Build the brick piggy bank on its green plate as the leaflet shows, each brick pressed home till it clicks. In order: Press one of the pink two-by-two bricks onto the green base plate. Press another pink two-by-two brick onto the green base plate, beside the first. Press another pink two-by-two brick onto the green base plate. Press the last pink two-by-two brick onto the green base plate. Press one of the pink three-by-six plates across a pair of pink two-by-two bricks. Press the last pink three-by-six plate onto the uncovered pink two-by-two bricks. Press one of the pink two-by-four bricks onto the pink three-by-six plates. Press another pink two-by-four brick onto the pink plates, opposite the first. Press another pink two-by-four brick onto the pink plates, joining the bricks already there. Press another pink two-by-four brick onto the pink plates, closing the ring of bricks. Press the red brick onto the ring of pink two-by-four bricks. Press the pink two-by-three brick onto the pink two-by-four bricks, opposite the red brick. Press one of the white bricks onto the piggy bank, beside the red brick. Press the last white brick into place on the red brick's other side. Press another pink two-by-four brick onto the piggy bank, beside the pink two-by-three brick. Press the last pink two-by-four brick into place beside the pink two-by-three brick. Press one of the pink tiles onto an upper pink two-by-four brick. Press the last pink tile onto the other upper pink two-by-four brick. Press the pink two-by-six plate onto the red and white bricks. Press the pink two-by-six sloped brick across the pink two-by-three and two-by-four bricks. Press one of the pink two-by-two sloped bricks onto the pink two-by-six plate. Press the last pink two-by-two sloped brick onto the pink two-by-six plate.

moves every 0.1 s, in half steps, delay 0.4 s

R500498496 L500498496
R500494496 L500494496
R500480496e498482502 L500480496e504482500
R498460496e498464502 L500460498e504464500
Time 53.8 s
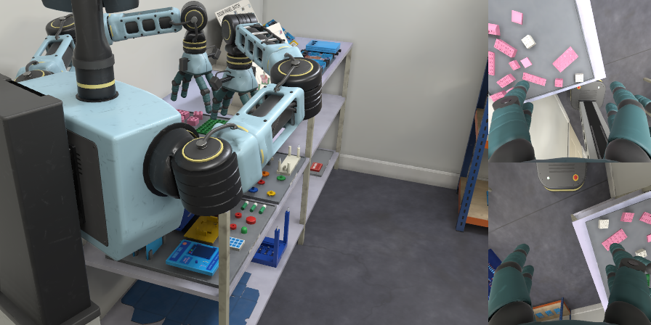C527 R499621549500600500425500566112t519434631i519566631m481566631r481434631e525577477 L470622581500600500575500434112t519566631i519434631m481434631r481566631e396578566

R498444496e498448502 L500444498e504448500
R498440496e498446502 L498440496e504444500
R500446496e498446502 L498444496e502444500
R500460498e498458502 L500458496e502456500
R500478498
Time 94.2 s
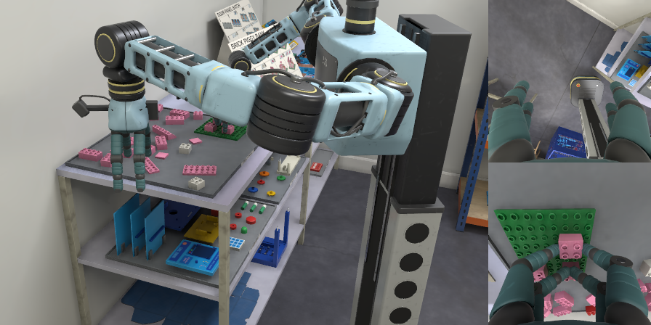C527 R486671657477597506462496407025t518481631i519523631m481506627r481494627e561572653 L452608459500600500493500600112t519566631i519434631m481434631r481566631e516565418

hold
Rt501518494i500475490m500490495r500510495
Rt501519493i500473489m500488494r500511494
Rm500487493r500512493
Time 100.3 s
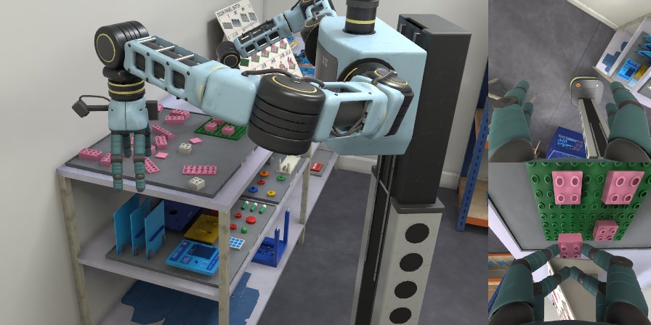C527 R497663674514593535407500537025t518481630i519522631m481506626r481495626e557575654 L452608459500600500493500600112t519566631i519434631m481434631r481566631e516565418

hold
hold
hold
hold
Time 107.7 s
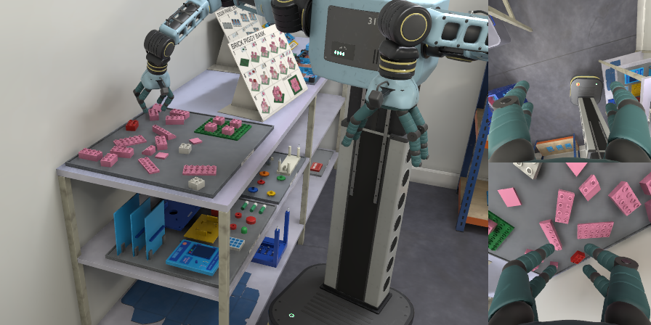C527 R431647639481594528412496453041t519471631i519529631m481529631r481472631e488563674 L566599466500600500419500558112t519566631i519434631m481434631r481566631e639556487

hold
hold
hold
hold
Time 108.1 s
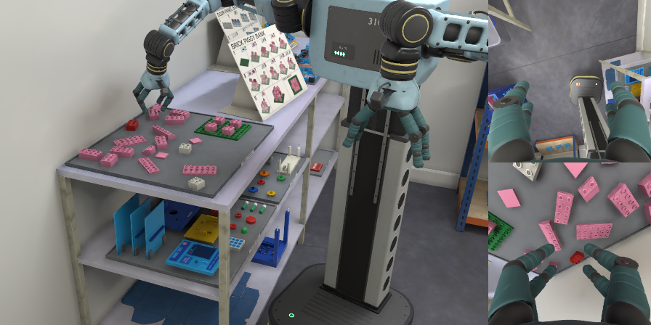C527 R431647638481594528412496453041t519471631i519529631m481529631r481472631e488563674 L566599466500600500419500558112t519566631i519434631m481434631r481566631e639556488

E486503
E461509
E435515
E424517
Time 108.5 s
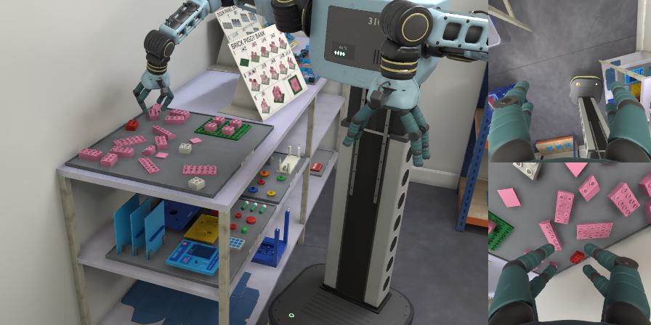C527 R431647639481594528412496453041t519471631i519529631m481529631r481472631e488563674 L566599466500600500419500558112t519566631i519434631m481434631r481566631e639556488

E436514
hold
hold
hold
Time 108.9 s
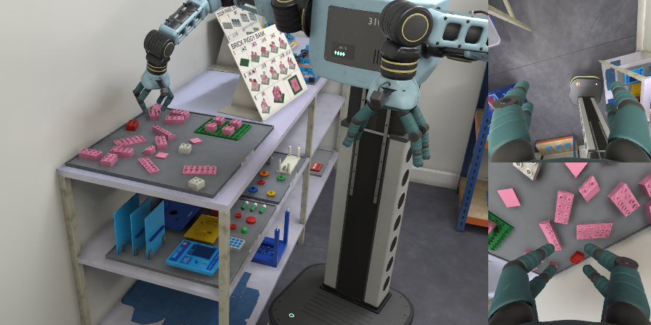C527 R431647639481594528412496453041t519471631i519529631m481529631r481472631e488563674 L566599466500600500419500558112t519566631i519434631m481434631r481566631e639556488

hold
hold
hold
hold
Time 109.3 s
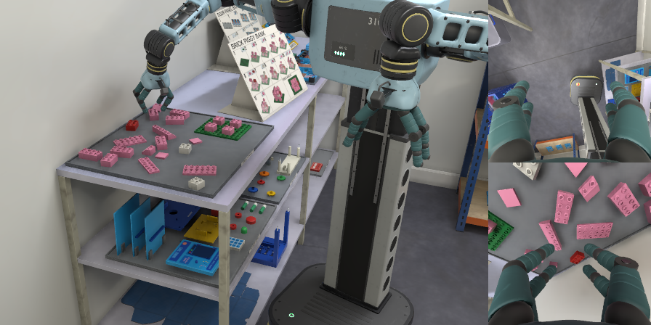C527 R431647639481594528412496453041t519471631i519529631m481529631r481472631e488563674 L566599466500600500419500558112t519566631i519434631m481434631r481566631e639556488

Rt500498501i500502501m500502501r500498501
Rt500489503i500511503m500511503r500489503
Rt500477503i500524503m500524503r500476503
Rt500469499i500531500m500529500r500469500
Rt500476498i500529498m500529498r500471498
Rt500484497m500519497r500481497
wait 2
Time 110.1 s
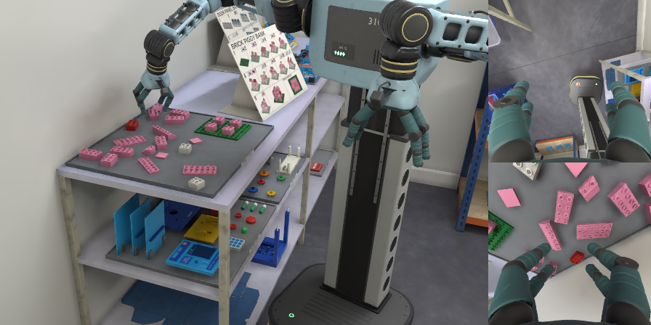C527 R431647639481594528412496453060t519461634i519537634m481537634r481463634e488563674 L566599466500600500419500558112t519566631i519434631m481434631r481566631e639556488

Ri500501499
Rt500512500i500488500m500489500r500511500
R503494501t500512500
R503492501t500511499m500490499r500511499
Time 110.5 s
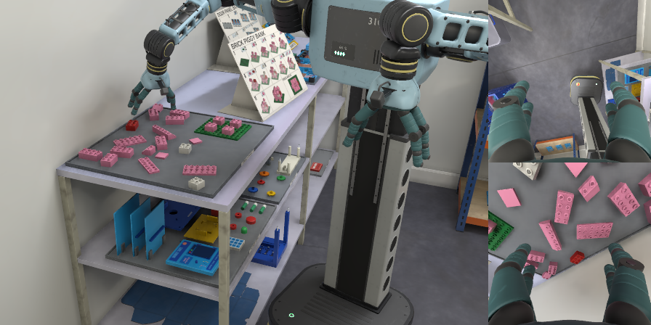C527 R431647639481594528412496453112t519435631i519565632m481565632r481435632e488563674 L566599466500600500419500558112t519566631i519434631m481434631r481566631e639556488

R503490501t500510499i500491499m500491499r500509499
R503488501t500511497i500490499m500491499r500510499
R503488501t500512491i500490498m500489497r500511496
R502488499500504500500t500516485i500489491m500489491r500512490
R500490500497510499500t500515484i500486486m500486486r500516485
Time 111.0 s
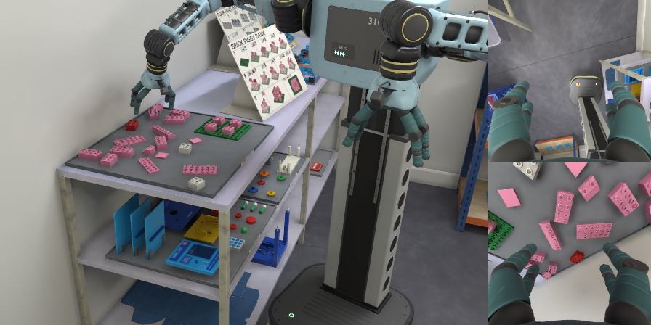C527 R431647639481594528412496453093t519446631i519555632m481555632r481445632e489563674 L566599466500600500419500558112t519566631i519434631m481434631r481566631e639556488

R492492501495522498500t500512487i500484483m500484483r500516484
R484494502492538496500t500509491i500487486m500487486r500512487
R475498502490554495500t500509496i500491490m500490490r500509491
R470498500486566496500t500509498i500492494m500491494r500508495
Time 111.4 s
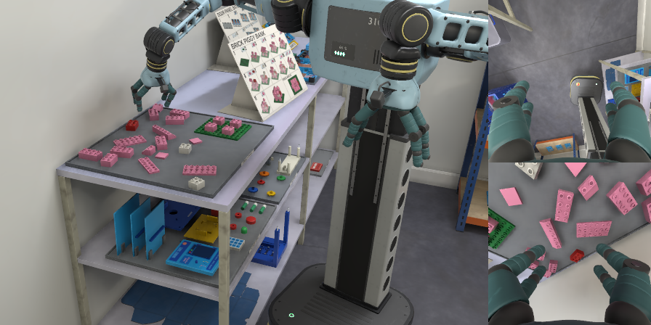C527 R431645639481594528412496453067t519461623i519544629m481544629r481457628e489562675 L566599466500600500419500558112t519566631i519434631m481434631r481566631e639556488

R468500501484574497500t500504500i500492497m500491497r500509497
R466498501482576498500t500501499i500499499m500499499r500501499
R466498501481578500500t500506497i500493495m500493495r500507495
R466498501482578504500t500502499i500497498m500497498r500503498
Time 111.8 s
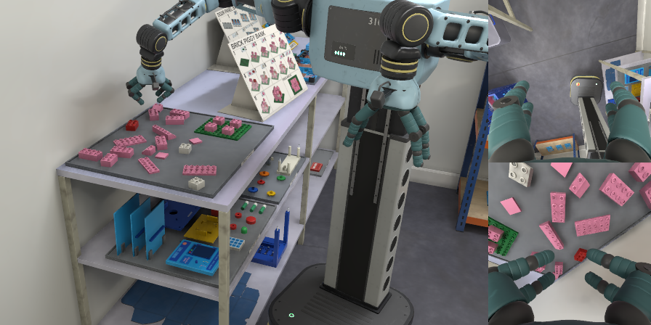C527 R428644639489596527404497471036t519476610i519528613m481528612r481473612e487564673 L566599466500600500419500558112t519566631i519434631m481434631r481566631e639556488

R464498500483578506500t500505497i500491495m500491495r500509495
R465498502484576508500t500498502i500498502m500499502r500501502
R464498500484576510500t500501500i500498500m500498500r500502500
R466498501487574511500t500498502i500501503m500502503r500498503
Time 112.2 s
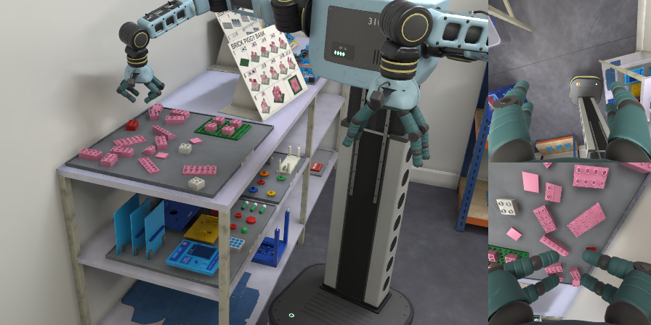C527 R423644639502598520401499516025t519481608i519522609m481522609r481479609e482566669 L566599466500600500419500558112t519566631i519434631m481434631r481566631e639556488

R470504500489568510500
R475514502491556510500i500501501
R484540502493540509500
R492572501496522506500
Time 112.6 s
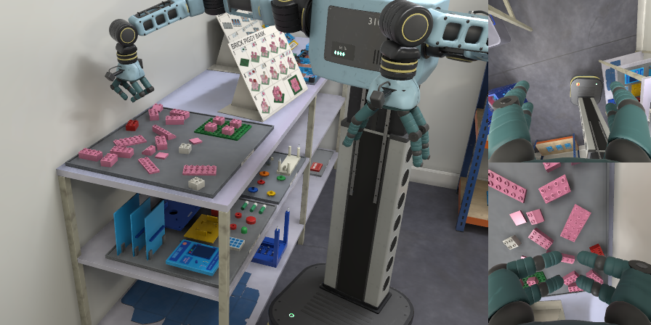C527 R416644638505600508419499559017t519483608i519517608m481517607r481484607e480568666 L566599466500600500419500558112t519566631i519434631m481434631r481566631e639556488

R498602501
R500618500
R503610501501500502500
R503586501
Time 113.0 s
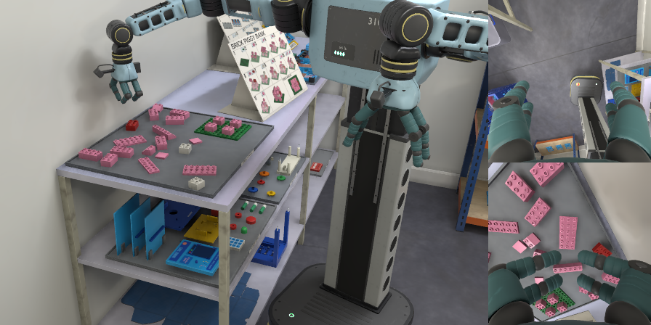C527 R411647638501600501445500584019t519483609i519518609m481518609r481483609e479569664 L566599466500600500419500558112t519566631i519434631m481434631r481566631e639556488

R504554501
hold
hold
hold
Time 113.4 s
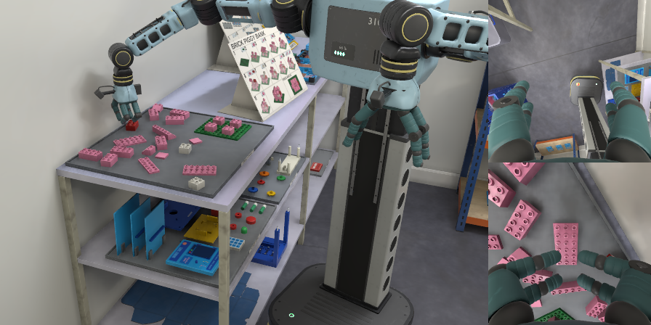C527 R410666638501600500449501586019t519483609i519518609m481518609r481483609e475574658 L566599466500600500419500558112t519566631i519434631m481434631r481566631e639556488

hold
hold
hold
hold
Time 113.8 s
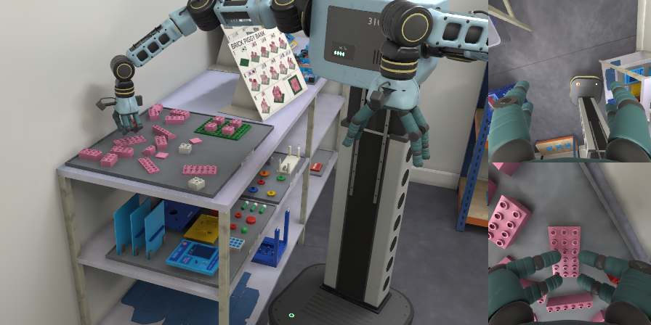C527 R410673638500600500449500586019t519483609i519518609m481518609r481483609e473577655 L566599466500600500419500558112t519566631i519434631m481434631r481566631e639556488

R503514501
R501528502
R501536502
R502532499
R503522501
hold
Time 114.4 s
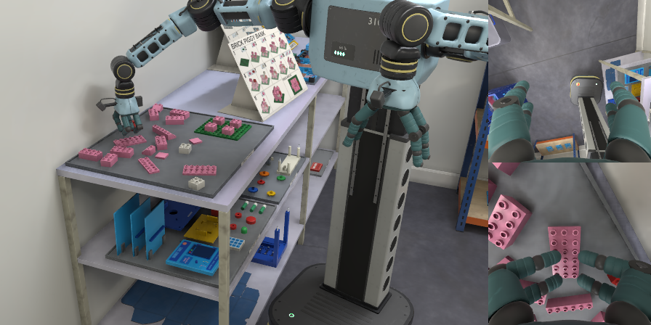C527 R410674638500600500449500586019t519483609i519518609m481518609r481483609e473577655 L566599466500600500419500558112t519566631i519434631m481434631r481566631e639556488

hold
Rt500499501
R503500501500502500500r500499501
hold
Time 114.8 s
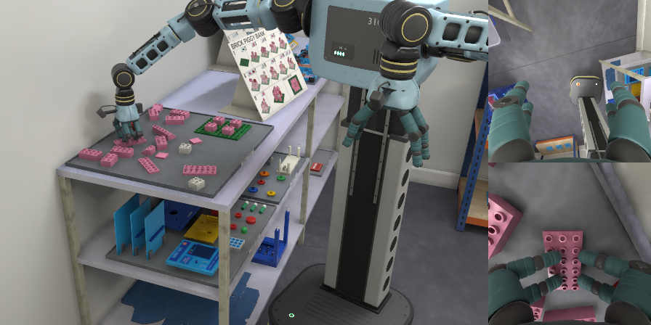C527 R410679638500600500449500586019t519483608i519518609m481518609r481483609e472581652 L566599466500600500419500558112t519566631i519434631m481434631r481566631e639556488

Rt500498502r500498501
Rt500504501i500495500m500495500r500504501
hold
R504498501t500505500i500495500m500495500r500505500
Rt500499500i500501500m500499500
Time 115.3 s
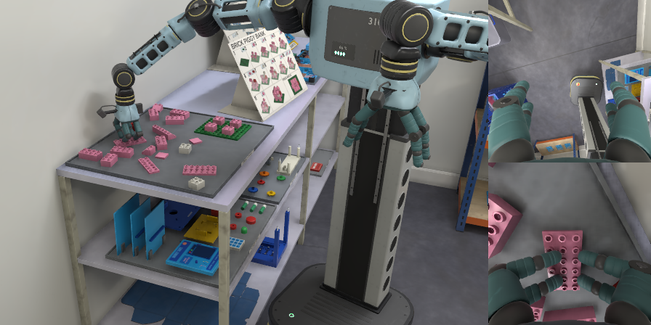C527 R410679638500600500450500586019t519483608i519518609m481518609r481483609e472581652 L566599466500600500419500558112t519566631i519434631m481434631r481566631e639556488

Rt500503497i500495496m500495496r500505496
Rt500506495i500490493m500490493r500509493
Rt500508494i500487491m500487490r500512490
Rt500506497i500491495m500491494r500509494
